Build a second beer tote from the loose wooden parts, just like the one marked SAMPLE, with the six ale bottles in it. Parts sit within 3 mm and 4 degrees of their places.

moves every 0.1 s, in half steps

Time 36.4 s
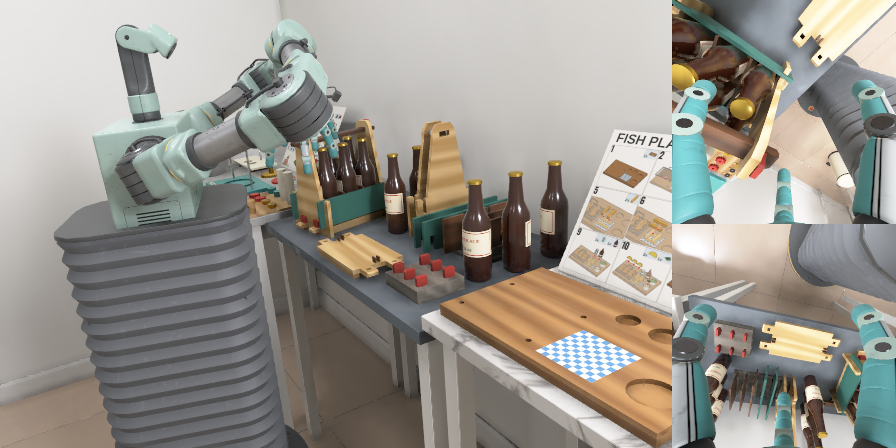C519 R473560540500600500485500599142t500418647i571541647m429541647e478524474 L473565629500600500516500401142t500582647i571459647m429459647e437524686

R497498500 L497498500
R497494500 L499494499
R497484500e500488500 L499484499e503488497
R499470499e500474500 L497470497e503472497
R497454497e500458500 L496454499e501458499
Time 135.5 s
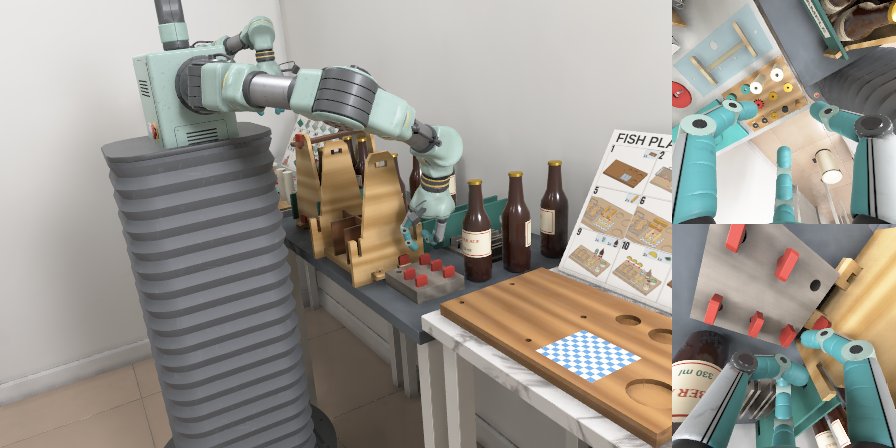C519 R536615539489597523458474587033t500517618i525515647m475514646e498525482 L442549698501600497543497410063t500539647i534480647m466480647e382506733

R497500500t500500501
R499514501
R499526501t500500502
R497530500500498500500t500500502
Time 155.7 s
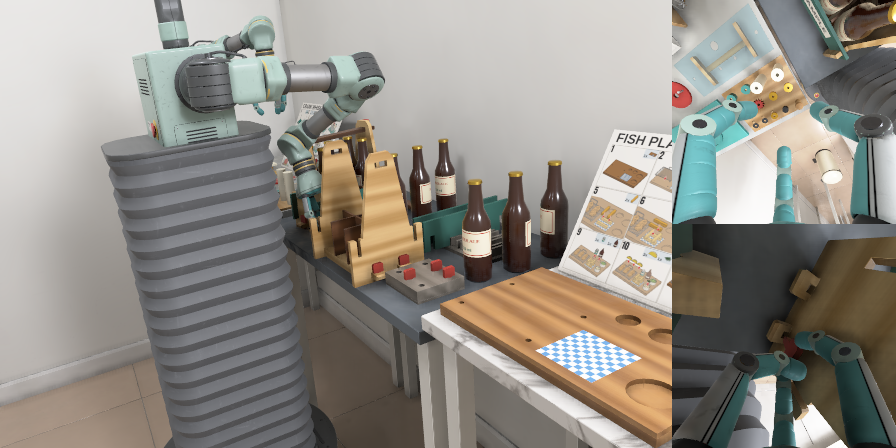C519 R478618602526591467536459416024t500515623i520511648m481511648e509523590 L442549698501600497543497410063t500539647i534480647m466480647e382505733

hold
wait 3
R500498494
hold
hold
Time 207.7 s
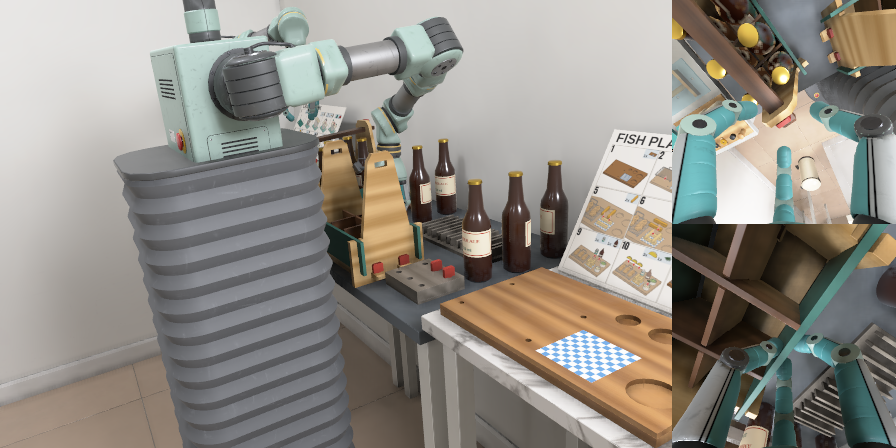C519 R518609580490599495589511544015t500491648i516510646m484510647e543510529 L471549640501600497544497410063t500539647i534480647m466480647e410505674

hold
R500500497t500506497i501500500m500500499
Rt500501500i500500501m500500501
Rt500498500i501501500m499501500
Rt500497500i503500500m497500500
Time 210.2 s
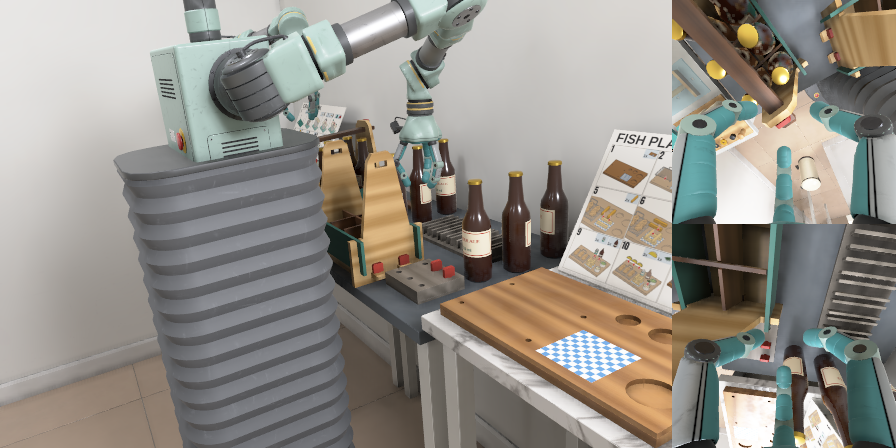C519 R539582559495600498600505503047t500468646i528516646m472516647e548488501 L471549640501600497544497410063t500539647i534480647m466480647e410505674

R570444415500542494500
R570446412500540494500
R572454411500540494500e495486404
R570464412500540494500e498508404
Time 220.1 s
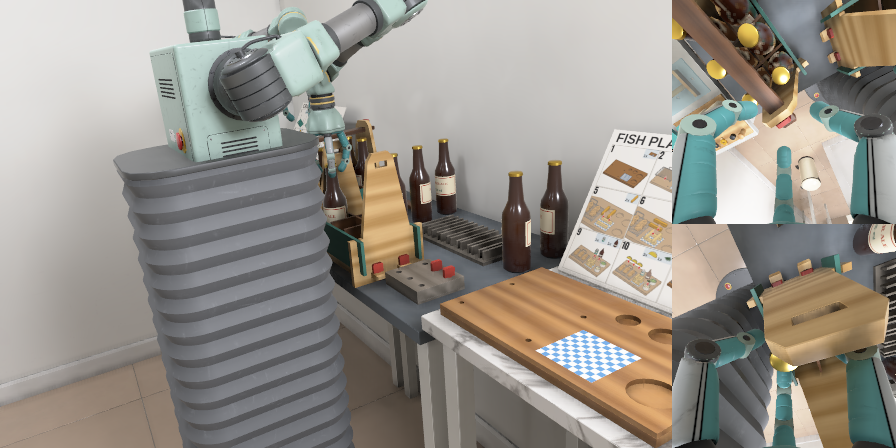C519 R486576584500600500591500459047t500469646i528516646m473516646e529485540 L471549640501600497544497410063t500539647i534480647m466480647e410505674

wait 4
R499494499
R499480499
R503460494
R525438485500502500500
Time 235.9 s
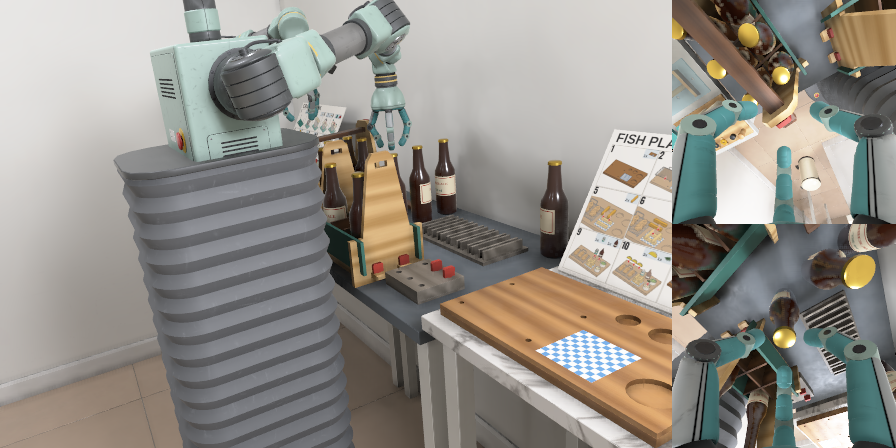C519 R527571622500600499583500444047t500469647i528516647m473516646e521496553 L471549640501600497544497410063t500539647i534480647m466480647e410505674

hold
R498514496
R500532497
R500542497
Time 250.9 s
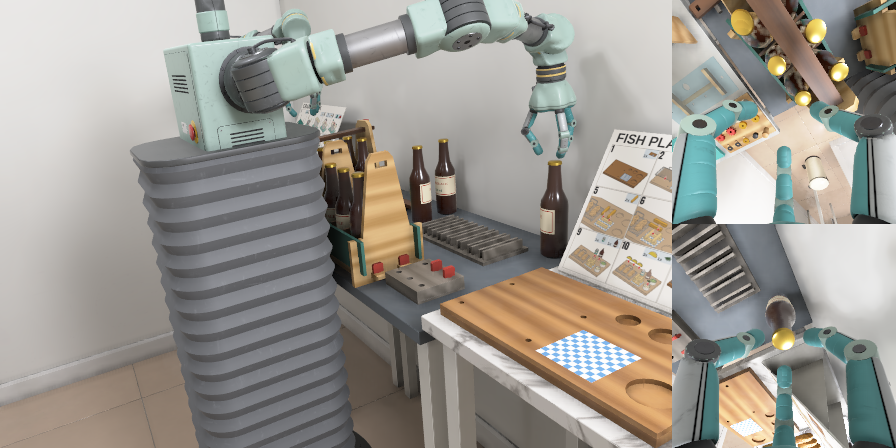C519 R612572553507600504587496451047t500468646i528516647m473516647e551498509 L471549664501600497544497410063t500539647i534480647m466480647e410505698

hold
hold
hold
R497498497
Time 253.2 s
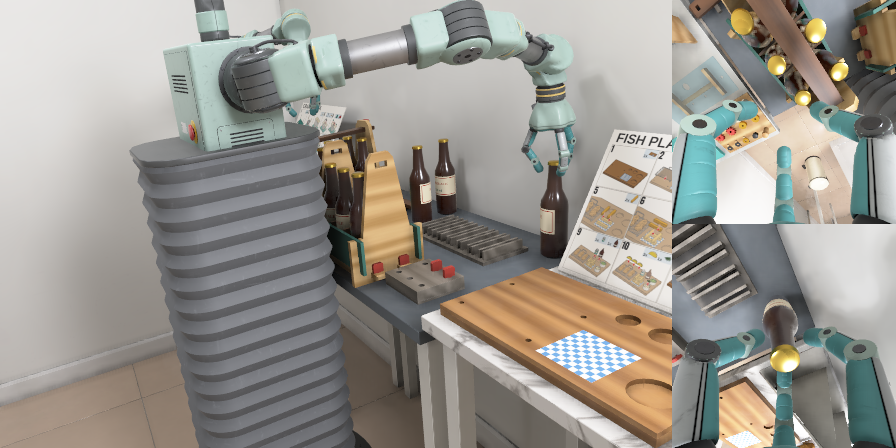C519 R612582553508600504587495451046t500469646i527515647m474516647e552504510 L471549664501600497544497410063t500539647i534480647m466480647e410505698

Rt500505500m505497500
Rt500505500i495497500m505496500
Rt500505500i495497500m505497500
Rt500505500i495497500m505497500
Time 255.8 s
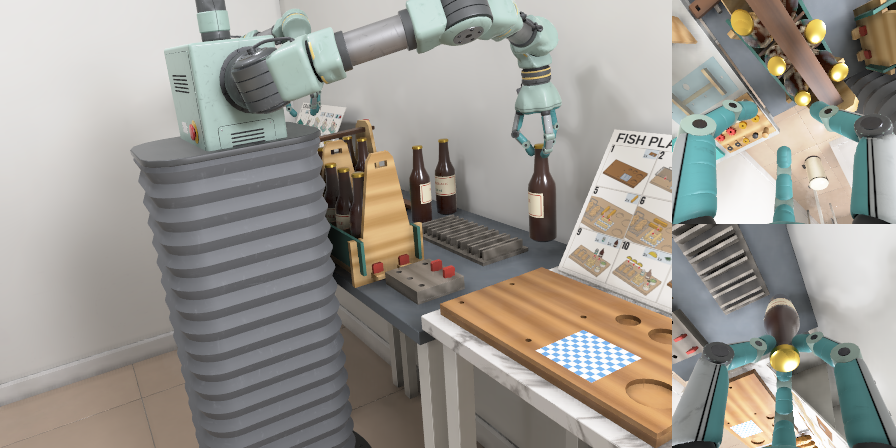C519 R602571557508600504590495456021t500482646i516509646m483510646e551496504 L471549664501600497544497410063t500539647i534480647m466480647e409505698

R380448532499482501500
R379460534499482501500
R381462535500482500500
R382464536501482501500
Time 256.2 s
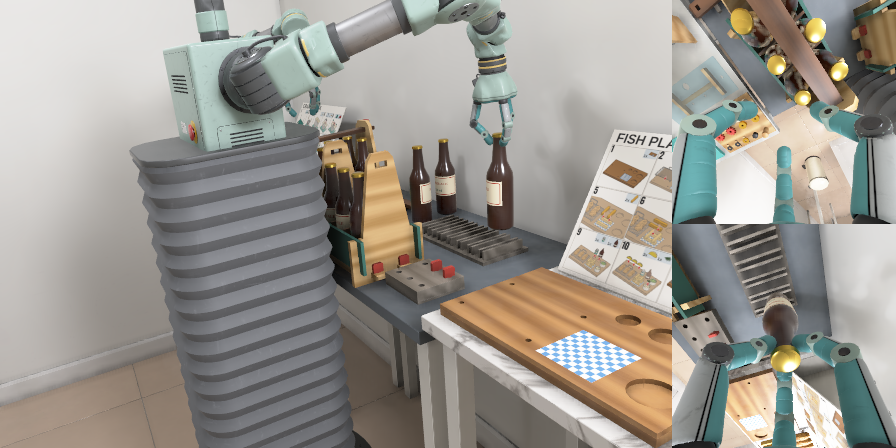C519 R581564563508600505594494467021t500482645i516509646m483510646e547486499 L471549664501600497544497410063t500539647i534480647m466480647e410505698

R382462536501482501500e486460509
R379464537500482503500
R379462537499482501500
R381462538499482501500
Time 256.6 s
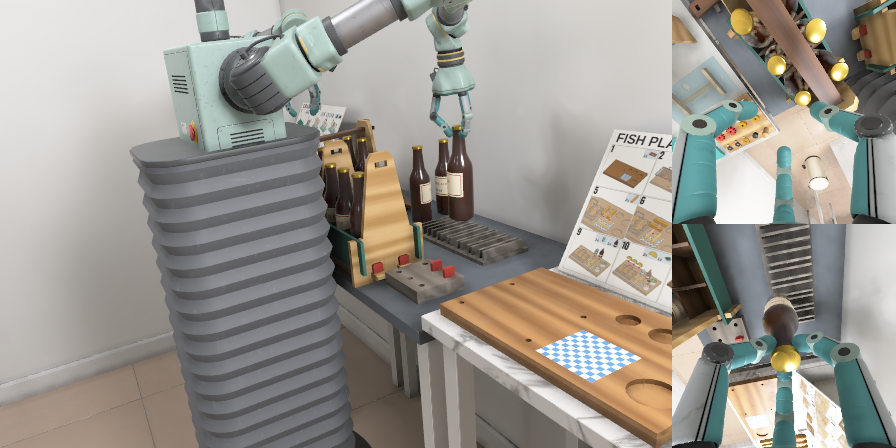C519 R559558570507600505597495478021t500482645i516509646m484511646e545479500 L471549664501600497544497410063t500539647i534480647m466480647e410505698

R382462539500482500500
R383464541501482501500
R383462541501482501500
R383462541501482501500
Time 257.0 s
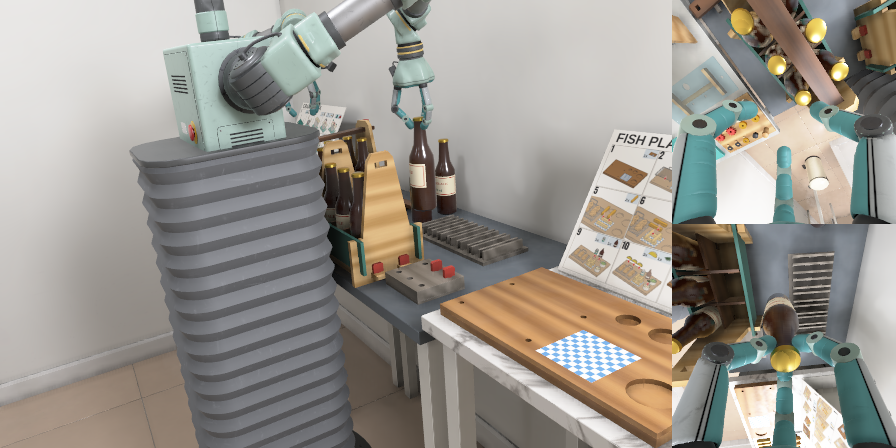C519 R541553577506600506599495488021t500482645i516509646m484511646e542473507 L471549664501600497544497410063t500539647i534480647m466480647e410505698

R382464542500482500500
R382466542500482500500t500526484i465482472m535478471
R382468542501482501500e475472576
R382474542501482501500e472474578
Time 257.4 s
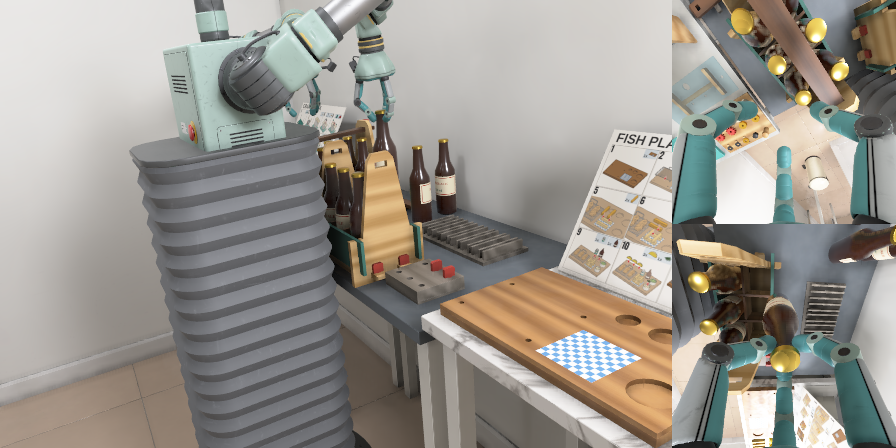C519 R517547587505600507600495500021t500482645i516509646m483510646e538467519 L471549665501600497544497410063t500539647i534480647m466480647e410505698

R388484539501482501500e472482581
R411506529500484503500e480496573
R441524518500490503500
R472524506
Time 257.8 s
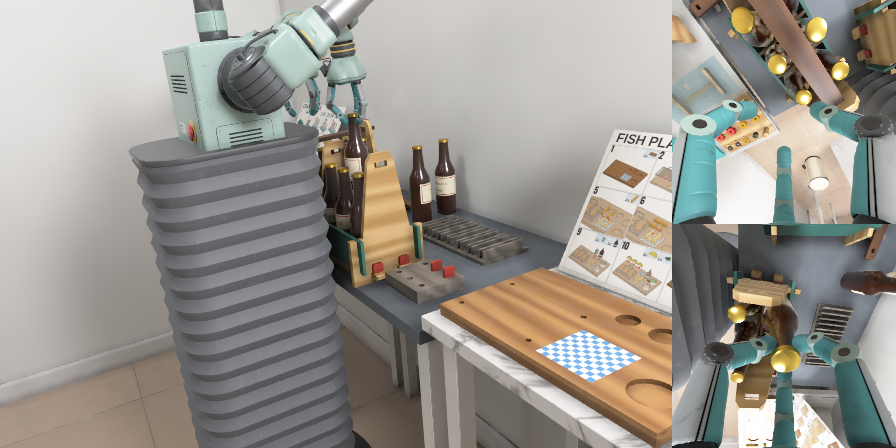C519 R502549593504600507599495509021t500482645i516509646m483510646e534464532 L471549665501600497544497410063t500539647i534480647m466480647e410504698

hold
R498498496
hold
hold
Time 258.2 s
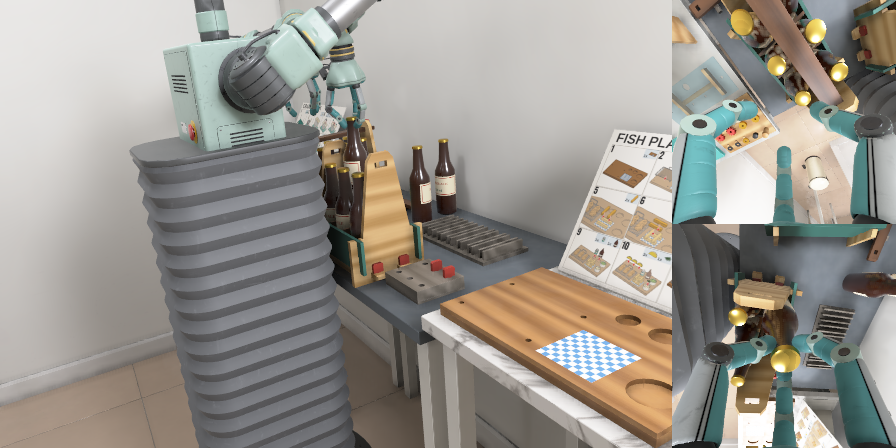C519 R502550593504600507599496509021t500482645i516509646m483510646e534465534 L471549664501600497544497410063t500539647i534480647m466480647e410504698

R497502497500498497500
R498512496
R498524496
R498534496
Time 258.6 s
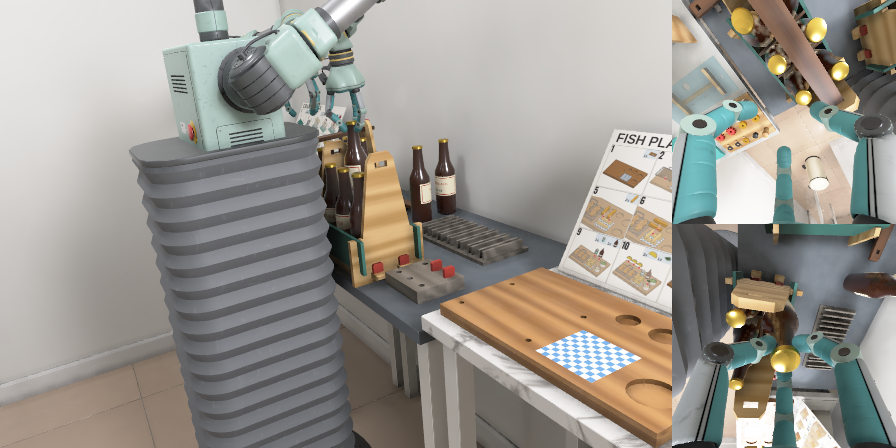C519 R502554593505600507599495510021t500482645i516509646m483510646e535466535 L471549665501600497544497410063t500539647i534480647m466480647e410505698

R500548497
R498558496
R498566496
R498566496
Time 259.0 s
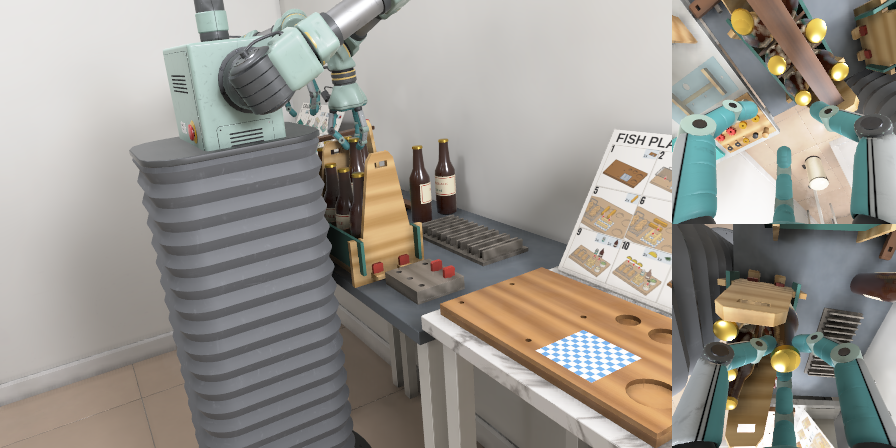C519 R502565593505600507599495510021t500482645i516509646m483510646e537473539 L471549664501600497544497410063t500539647i534480647m466480647e410504698

R498562496
R498552496
R498538496
R498524496
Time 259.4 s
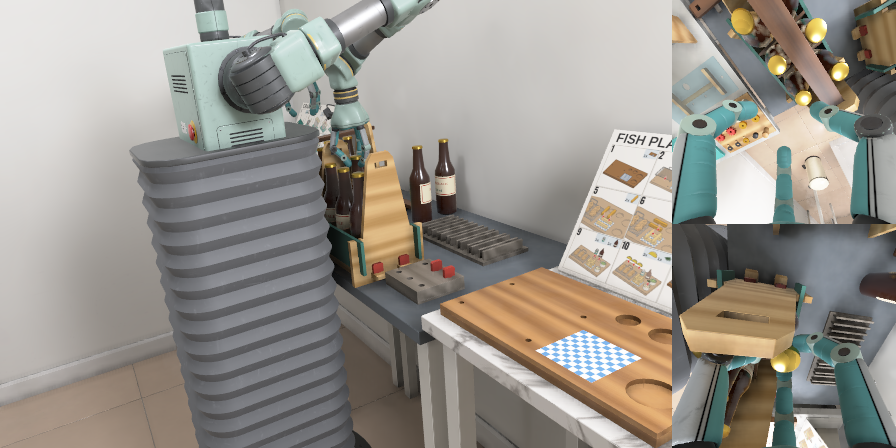C519 R502575593505600507599495510021t500482645i516509646m483510646e539480543 L471549665501600497544497410063t500539647i534480647m466480647e410504698

R497510497
hold
hold
Ri465483472
hold
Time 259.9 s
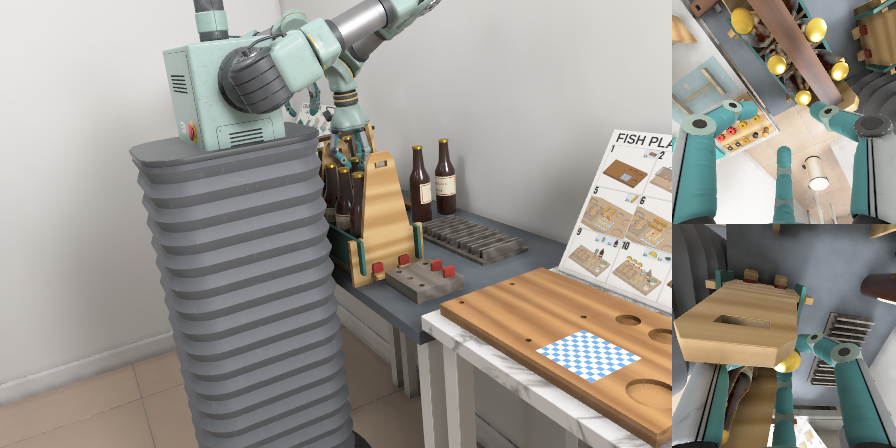C519 R502576593505600507599494510021t500482645i516509646m483510646e539481544 L471549664501600497544497410063t500539647i534480647m466480647e410504698

hold
R498492496
R498488496
R501488496
R506490494
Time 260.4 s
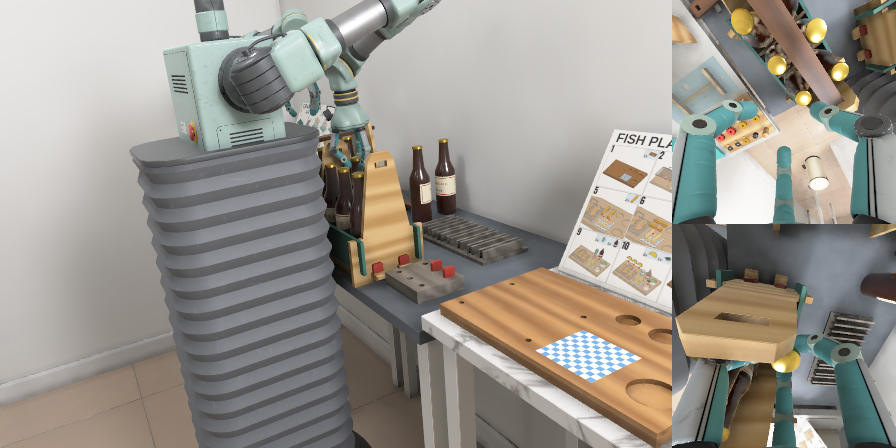C519 R502576593505600507599495510021t500482645i516510646m483510646e539481544 L471549665501600497544497410063t500539647i534480647m466480647e410504698

R504498496
R503504497
hold
hold
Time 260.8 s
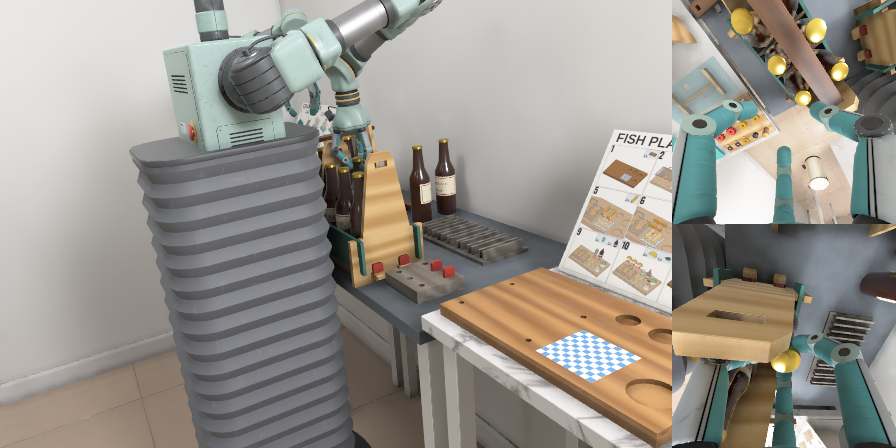C519 R503576593505600507599495510021t500482645i516510646m483510646e540481543 L471549664501600497544497410063t500539647i534480647m466480647e410504698

R498498496
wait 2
R498494496
R498490496
R496488496
R493490496
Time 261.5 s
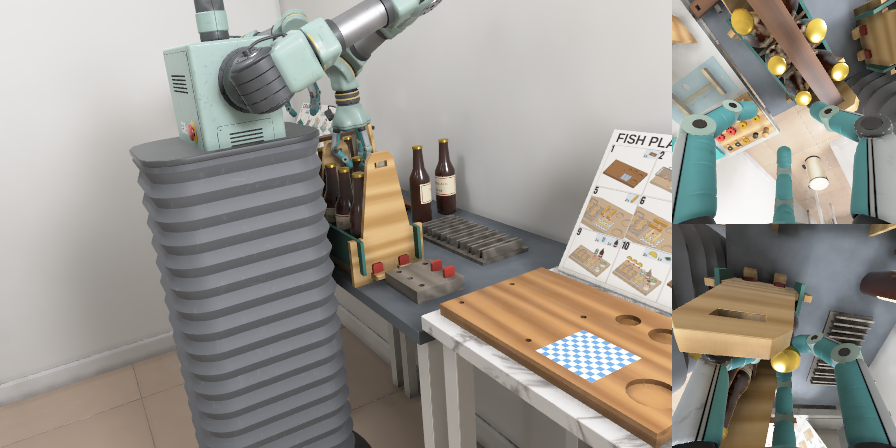C519 R503576592505600507599495510021t500482645i516510646m483510646e540481543 L471549665501600497544497410063t500539647i534480647m466480647e410505698

R493498496
R496502496
R498502496
hold
R500498497
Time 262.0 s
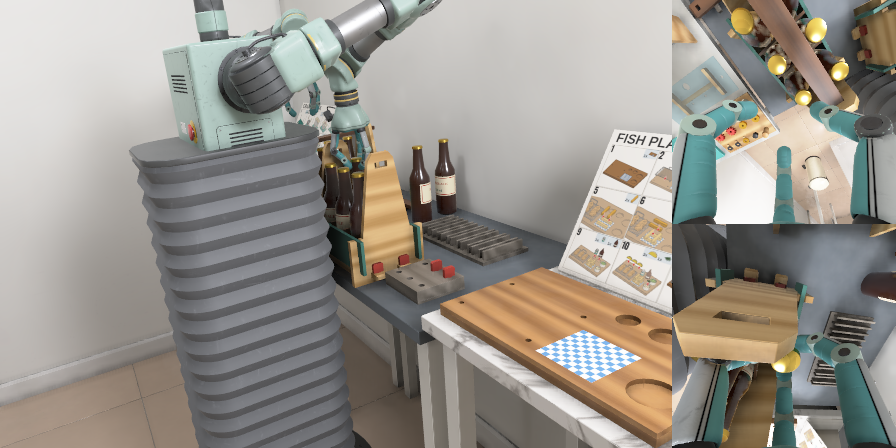C519 R502576592505600507599495510021t500482645i516510646m483510646e540481543 L471549664501600497544497410063t500539647i534480647m466480647e410504698

hold
hold
R498502496499500499500t499520489i472486480m529483480 L528506485500492500500t500496500i496502500m504502500
Rt500507497i489495495m511494495 L559516476500484500500t500495500m505503500
Rt500499500i501500500m499500500 L593526467501476501500t500495500i496503500
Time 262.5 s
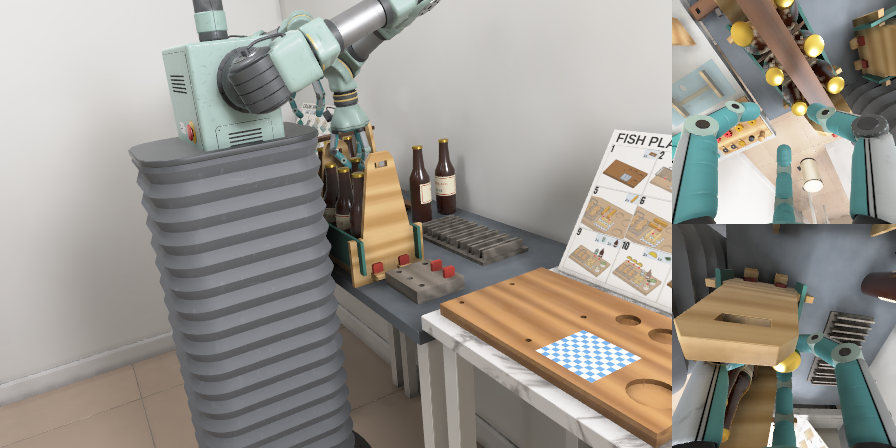C519 R502576592505600506599494510023t500482645i517510646m483511647e539481544 L477551662501600497550497413055t500535647i531482647m469482647e415505698

Rt500498500i501501500m498501500 L608530462501472501500t500496500i496503500m504502500
Rt500497500i502501500m497501500 L615532461501470501500t500493498i491506497m510505497
R500498494t500496500i502502500m497502500 L614532459500470500500t500499500i498501500m502501500
R496482496t500494501i505503500m496502500 L612532461501470499500
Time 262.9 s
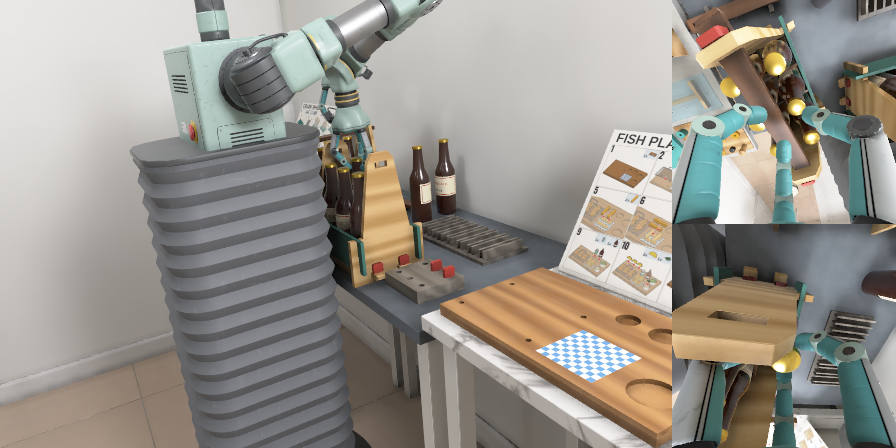C519 R502576592505600506599494510030t500477646i520512646m479512647e540482544 L498557656500600498565498424043t500530646i526485646m475485646e437507696

R497462492t500494501i505503500 L611532459501470499500
R509440476t500497501 L611532459503470500500
R529426456i501500500 L612532458503472500500
R552432434 L615530458501472499500
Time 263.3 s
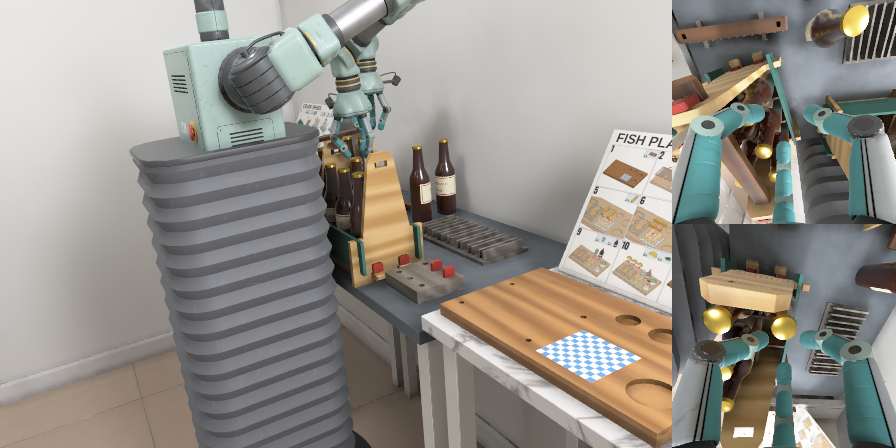C519 R505566587506600506599494510038t500473647i524514646m477513647e539475537 L519564649499600499578500437048t500532646i528484646m473484647e458510688

R569448416e513468371 L615530458501470499500
R579464406e511482361 L614530459501470499500
R581474404e507492360 L608530460501472499500
R577478402 L591524468501476499500
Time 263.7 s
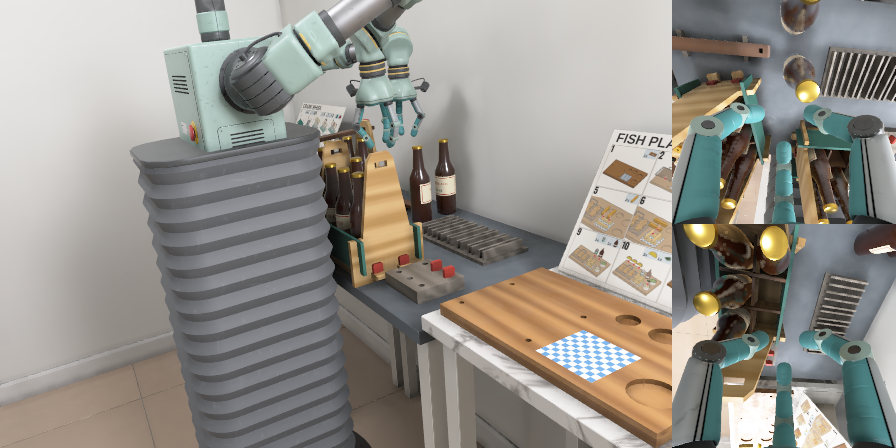C519 R520560571505600507599494510038t500473647i523513646m477514647e541470512 L540570642499600499588500453048t500532646i528484646m473484647e475514675

R571482399 L567518476501480499500
R564486395 L538510486
R556490390
R546496386e476544360
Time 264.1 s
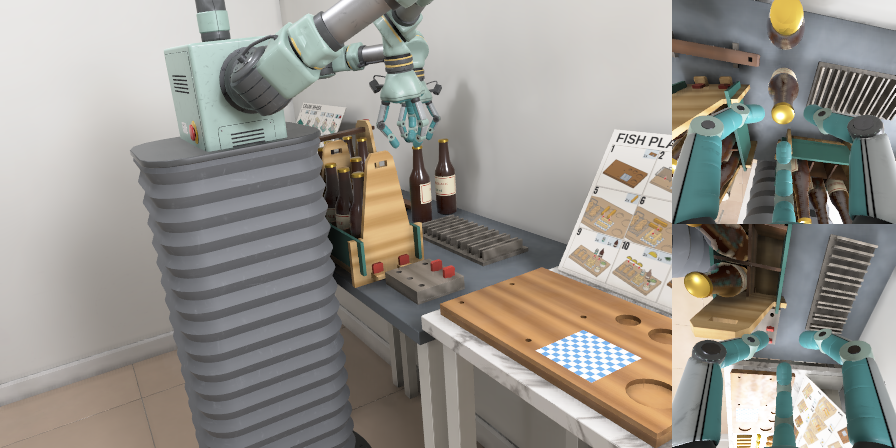C519 R532558551505600507599494510038t500473647i523513646m477514647e539473486 L547572639499600500591501459048t500532646i528484646m473484647e482515668

R536500382e472564359
R530506379e466588359
R526508378e453592367
R523512378e442596373
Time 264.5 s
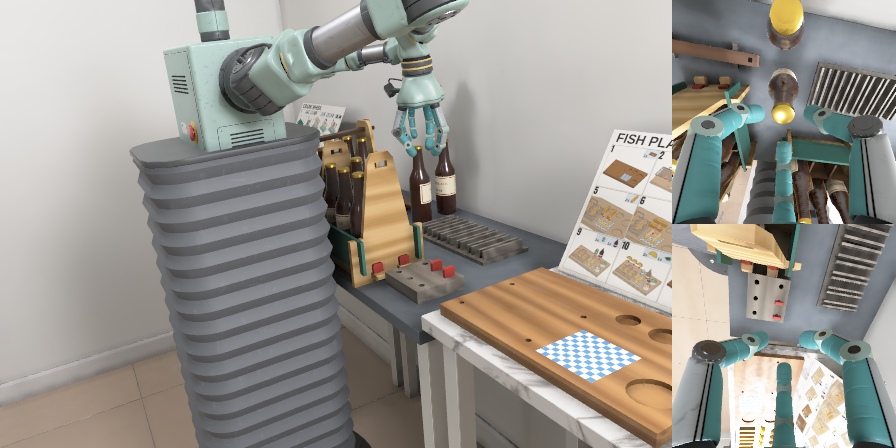C519 R538559529505600507599494510038t500473647i523513646m477514647e531487459 L547572639500600500591500459048t500532646i528484646m473484647e482515668

R520512381e434590390
R516510399e440576415
R513508423e454556444
R506504456e475532474
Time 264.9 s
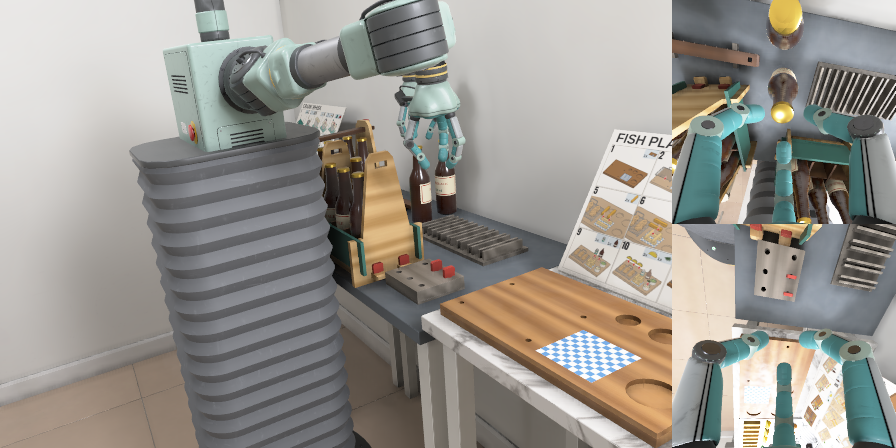C519 R541562511505600507599494510038t500473647i523513646m477514647e519502441 L547572639500600500591500459048t500532646i528484646m473484647e482515668

R502500483
hold
R499496501
hold
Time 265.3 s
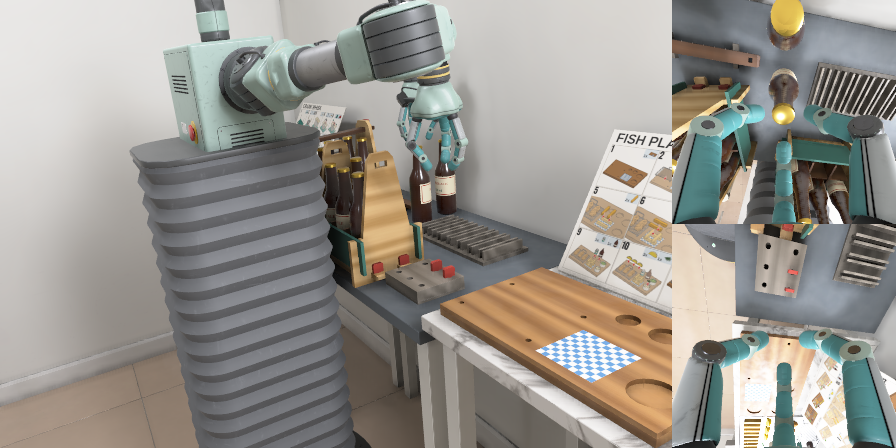C519 R542562510505600506599494510038t500473647i523513646m477514647e518504439 L547572639500600500591500459048t500532646i528484646m473484647e482515668

L496500499
L494520500
L496542502
L496552504
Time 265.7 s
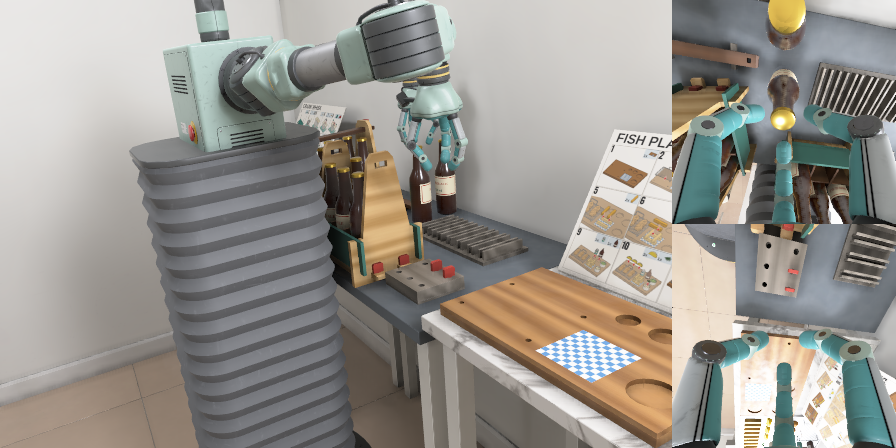C519 R541562510505600506599494510038t500473647i523513646m477514647e518504439 L547575639500600500591500459048t500532646i528484646m473484647e482518668

L497548503
L496528502
hold
L497500500501500499500
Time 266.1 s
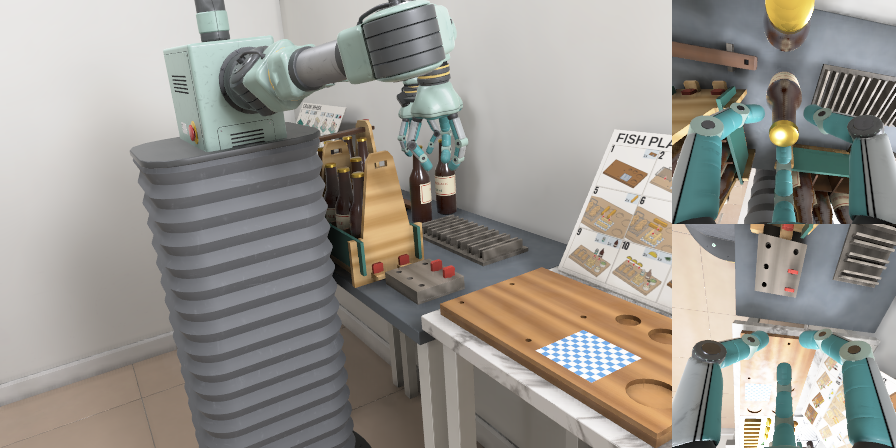C519 R542562510505600506599494510038t500473647i523513646m477514647e518504439 L547582640500600500591500459048t500532646i528484646m473484647e482522668

hold
hold
L496496502t500496500i497502500m504502500
Lt500495500i496502500m505503500
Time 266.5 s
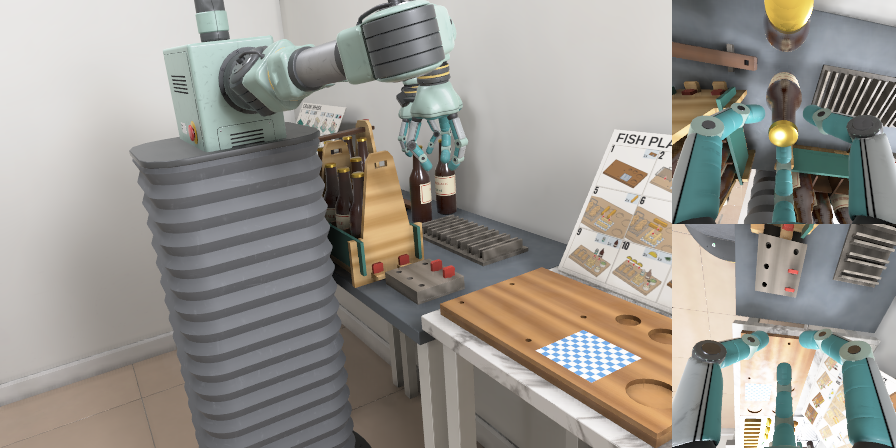C519 R541562510505600506599494510038t500473647i523513646m477514647e518504439 L547582639500600500591500459047t500531647i527484646m473484647e482522668

Lt500495500i496502500
Lt500495500i496502500m505503500
Lt500495500i496502500m505503500
Lt500495500i496502500m505503500
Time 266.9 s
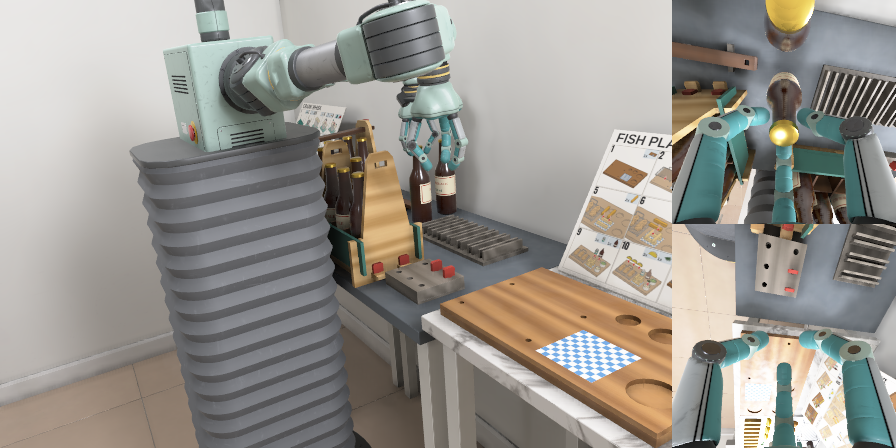C519 R542562510505600506599494510038t500473647i523513646m477514647e518504439 L547582640500600500591500459032t500524646i522487647m480488647e482522668

L497498500t500495500i496502500m505503500
Lt500495500i496502500m502502500
Lt500495500i496502500m500500499
Lt500501500i496503500
Lt500495497i494504497m508505496
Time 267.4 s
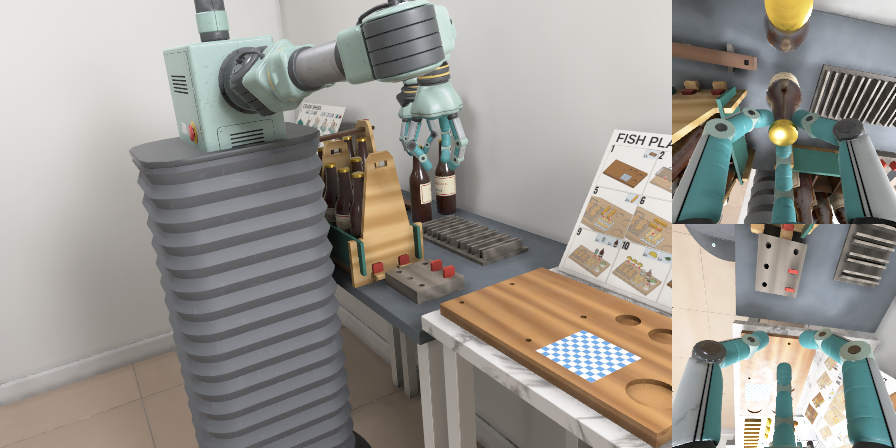C519 R542562510505600506599494510038t500473647i523513646m477514647e518504439 L547582639500600500591500459026t500520647i518489647m481489647e482522668

Lt500484492i481511489m522513488
Lt500477488i475515482m529517481
Li475514483m528516482
hold
Lm527517483
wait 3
L496468496
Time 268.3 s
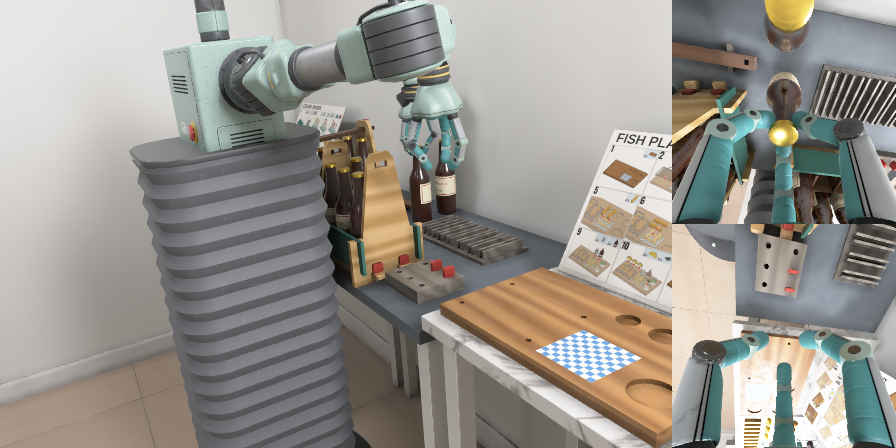C519 R542562510505600506599494510038t500473647i523513646m477514647e518504439 L547582639500600500591500459022t500518646i516490646m483490646e482522668

L491440486
L482418455t500478488i474515482m528518480
L467418421t500475486i471516479m531520476e514466486
L458432393t500473483i468518475m534521472e522480474
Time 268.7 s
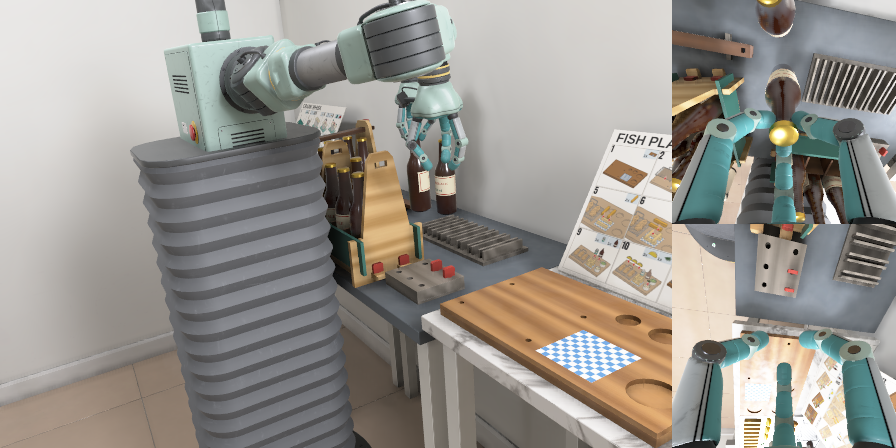C519 R542562510505600506599494510038t500473647i523513646m477514647e518504439 L544570630500600500591500459021t500518646i516491646m483490647e483516667

L455444385t500471482i467519473m535522470e525482468
L457450384i467519474m535522471
L457448384
L458446385
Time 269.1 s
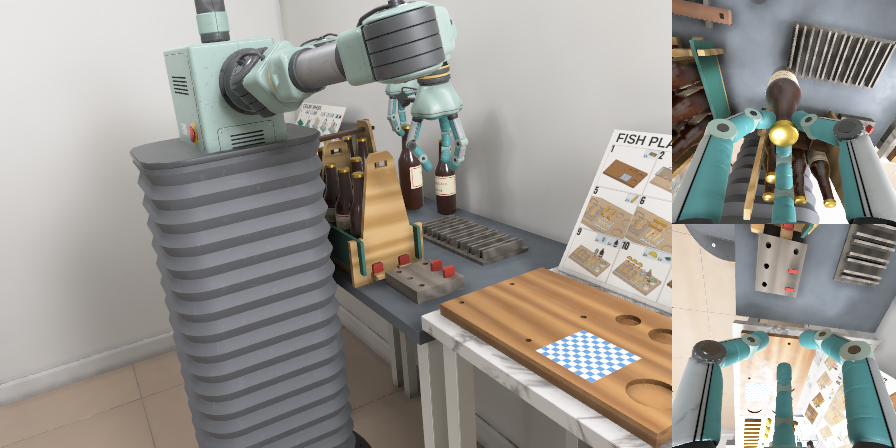C519 R542562510505600506599494510038t500473647i523513646m477514647e518504439 L536561608500600501591500459021t500518646i516491646m483490647e488512661

L457444386
L454446386
L452446385
L452450382
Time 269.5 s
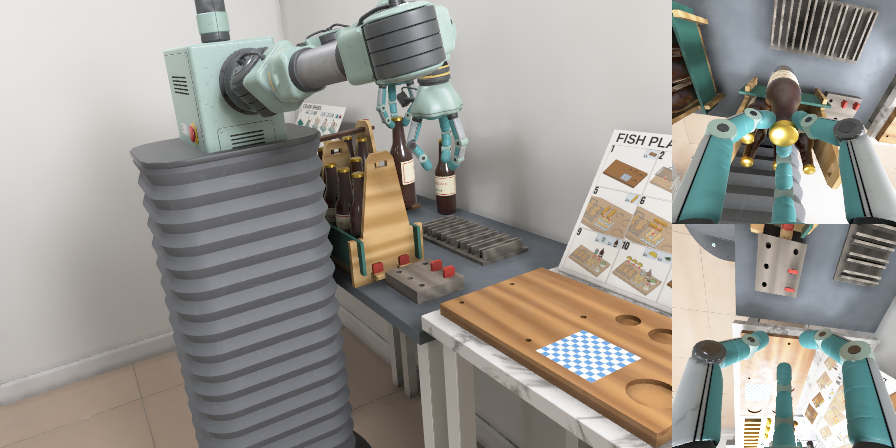C519 R542562510505600506599494510038t500473647i523513646m477514647e518504439 L529552587500600501591500459021t500518646i516491645m483490647e494507649

L452454382e538484411
L451462381
L451474386
L460500409
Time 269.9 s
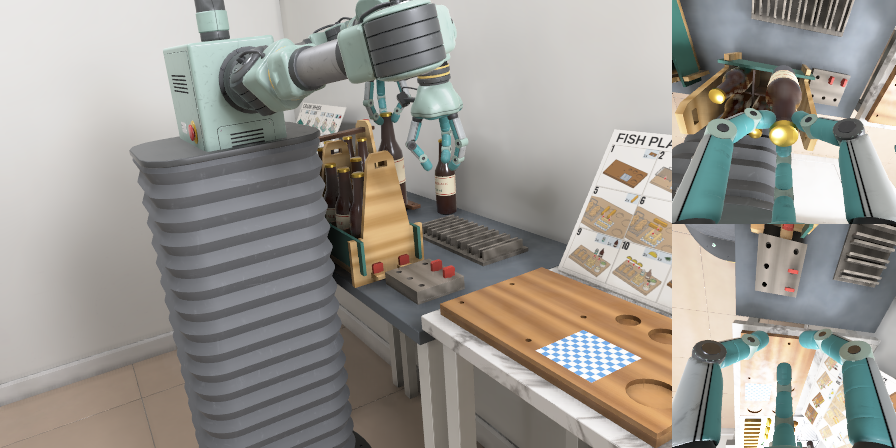C519 R542562510505600506599494510038t500473647i523513646m477514647e518504439 L521547566500600501591500459021t500518646i516491645m483490647e501504633

L470522438500500500500
L482524469
hold
hold
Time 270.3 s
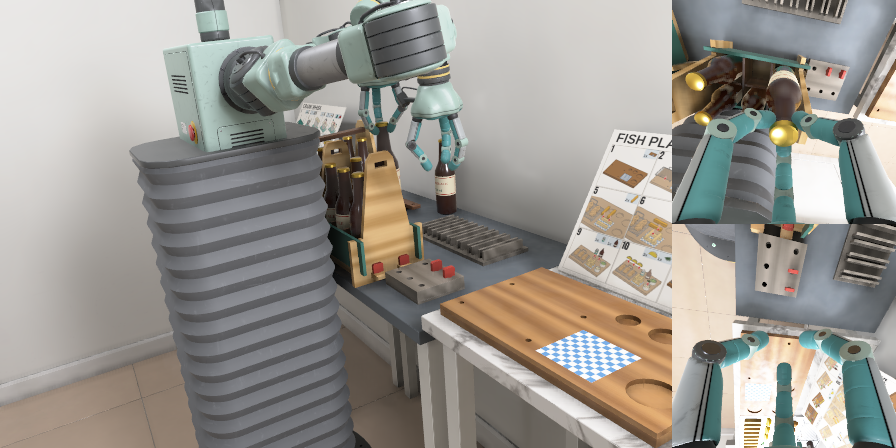C519 R542562510505600506599494510038t500473647i523513646m477514647e518503440 L518551560500600501591500459021t500518646i516491645m483490647e503507626

hold
hold
L496504499496500502500
L497516500493500504500
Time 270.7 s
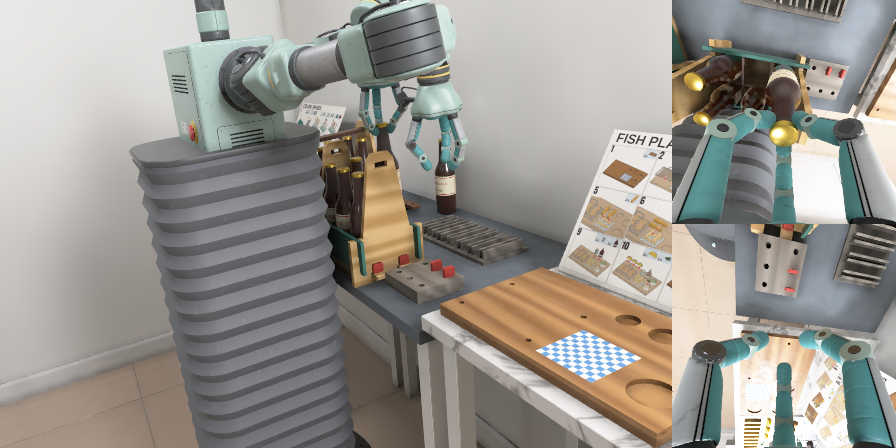C519 R542562510505600506599494510038t500473647i523513646m477514647e518504440 L518551560499600499591500459021t500518646i516491645m483490647e503508626

L497534503
L497548503
L497564503
L496574502
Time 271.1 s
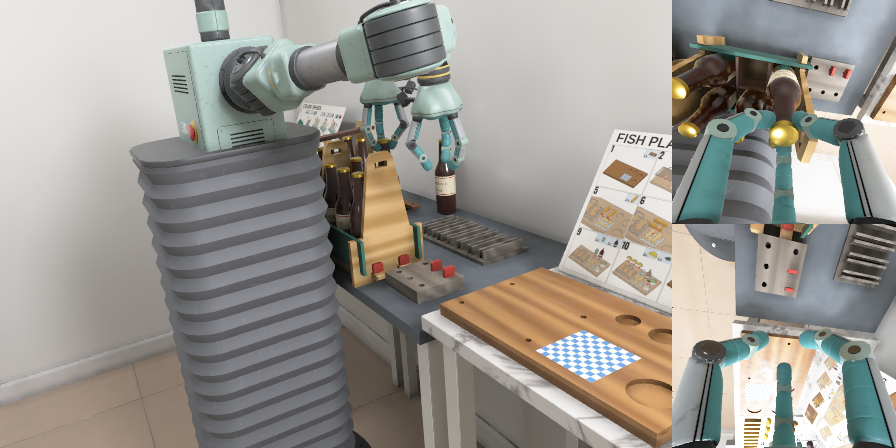C519 R542562510505600506599494510038t500473647i523513646m477514647e518504440 L518562560498600498591501459021t500518646i516491645m483490647e503515628

L496576502e496568504
L494570500e494566503
L497554500e496548499
L497534500e497524500
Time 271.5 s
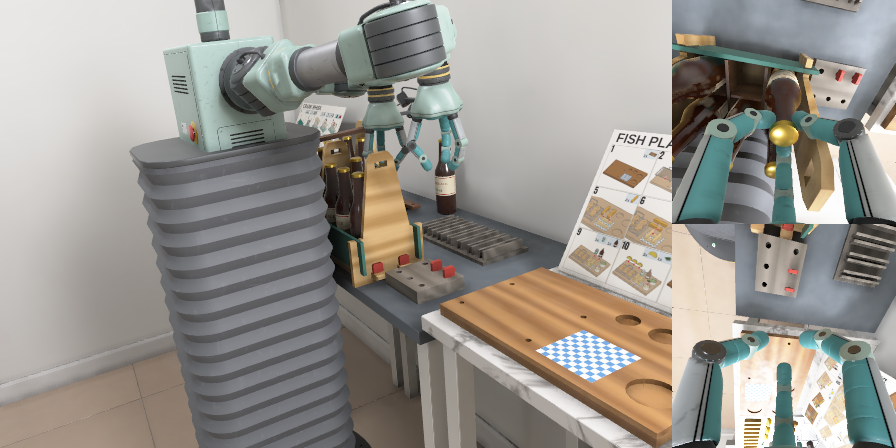C519 R542562510505600506599494510038t500473647i523513646m477514647e518504439 L518574560498600497591501459021t500518646i516491645m483490647e502527628

hold
L496500502
L496498502
hold
Lt499472483i467518474m535523470
hold
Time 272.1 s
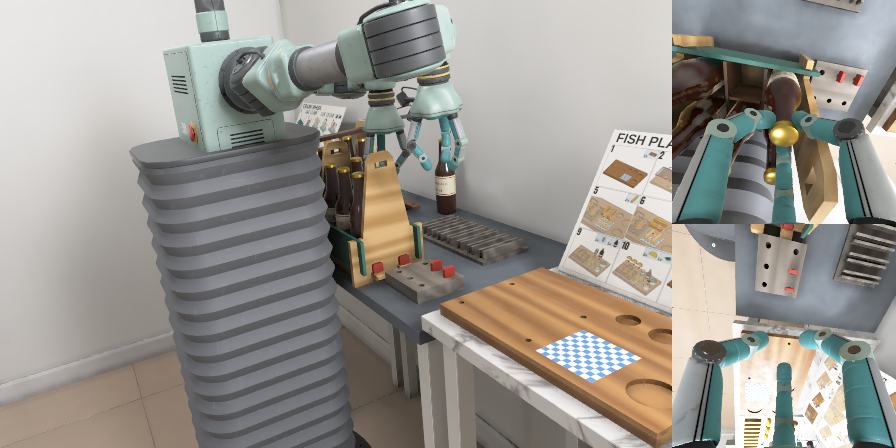C519 R542562510505600506599494510038t500473647i523513646m477514647e518504440 L518576560498600498591501459021t500518646i516491645m483490646e502528629

L496494502
L496490502
L494490500
hold
